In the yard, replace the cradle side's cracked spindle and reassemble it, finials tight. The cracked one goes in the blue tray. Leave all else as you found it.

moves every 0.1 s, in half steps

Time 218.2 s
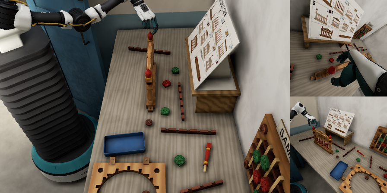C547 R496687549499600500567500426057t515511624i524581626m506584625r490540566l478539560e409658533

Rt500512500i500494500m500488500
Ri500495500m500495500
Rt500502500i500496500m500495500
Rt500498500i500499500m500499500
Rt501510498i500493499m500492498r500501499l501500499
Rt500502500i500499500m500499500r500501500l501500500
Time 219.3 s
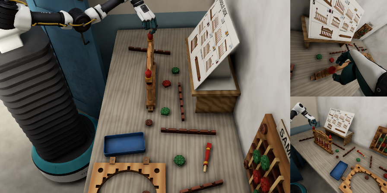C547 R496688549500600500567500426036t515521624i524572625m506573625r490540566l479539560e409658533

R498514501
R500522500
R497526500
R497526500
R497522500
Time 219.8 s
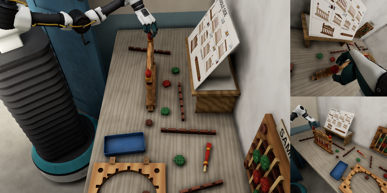C547 R496694549499600500567500426037t515521624i524573625m506573625r490540567l479539560e408660532

R497514500
hold
hold
hold
Rt500506500i500496500m500495500
hold
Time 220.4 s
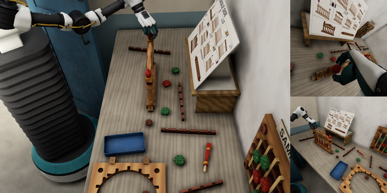C547 R496696549500600500567500426036t515522624i524572625m506573625r490540567l479539560e408661532

Ri500496500m500495500
Rt501500500i500496500m500495500
Rt500499500i500496500m500495500
Ri500496500m500495500
Ri500501500m500495500
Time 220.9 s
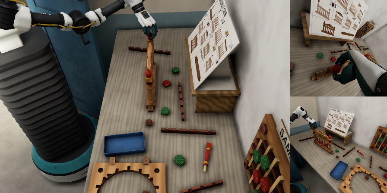C547 R496696549500600500567500426028t515523625i524567625m506565625r490540567l479539560e408661532

Rt500502500i500499500m500499500
Rt501517496i499493498m500494497r500500498l500500498
Rt502527492i498488497m500490495r500500497
R497496502500498500500t502523493i499490497l501500497
R498496501499490498500t503525492i498488496m500489495r500500497l501501497
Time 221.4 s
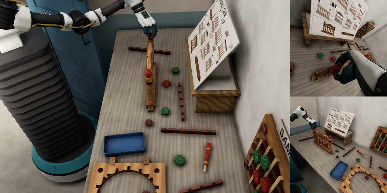C547 R496696549499600500568500426023t515526624i524566625m506563625r490540564l479539558e408661532

R498496501500474500500t503528490i498485495m499487494r500500497
R498496501502444499500t504532488i498484495m499485493r500500497l501500498
R498498501502418499500t503537484i498481493m499483492r500500497l500500498
R498498501500400500500t501539482i498479492m500483491l500500498
R500496503500388500500t497538483m501485492r500500497l500500498
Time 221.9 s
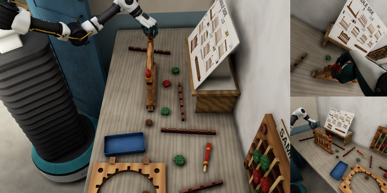C547 R496696548499600500598501479020t524528624i524566625m505560624r490540560l479540554e403673525

R501496504502382499500t493537483l500501498
R499496506502382499500i497478492r500501498l500501498
R498498504500384500500t495534485i496481493m499485492r500501498l500501498
R498498504500384500500t500537484i495480493m498481491
R498498501501388502500t503537483r499501499l500501499
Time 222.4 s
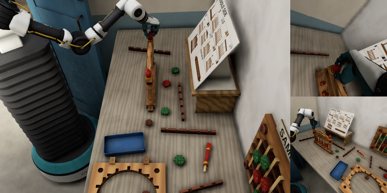C547 R497696550500600499567501574021t513527624i525565625m505563625r490541557l478541551e410675509

R499498498501390502500
R499496498503408500500r499502499
R499496498503432500500
R499498498500452500500
R499498498499458498500
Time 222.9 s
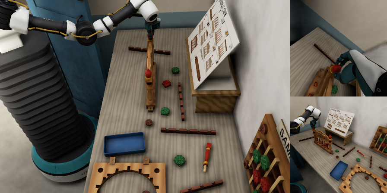C547 R497696550500600500507500600021t514527624i524565625m504562625r490543556l478542551e421660506

R500498500500460500500i497479492
R499498498498462501500
R497498500498476501500
hold
hold
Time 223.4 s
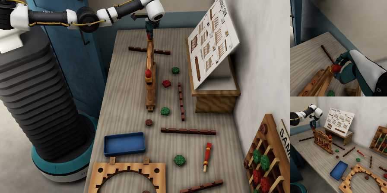C547 R497696550500600501485499599021t514528624i526565625m504562625r490543556l478542551e426645510

R496496501500500500500
hold
hold
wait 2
R497496500497504500500t502522493i497488496m501490496
R496498498497508500500t500502500i500499500m500499500
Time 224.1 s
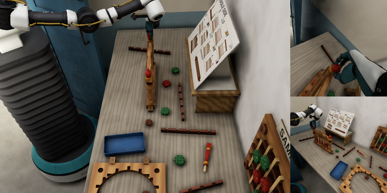C547 R497696550500600501486499599021t514527624i526565625m504562625r490543556l478542551e426646510

R496498498499518498500t500498500i500502500m500502500
R496498498499532498500t500497500i500504500m499504500
R493498498498550501500t500497500i500505500m499504500
R493498498498564501500t500497500i500503500
R494498499500574500500i500501500m500502500r500500501l500500501
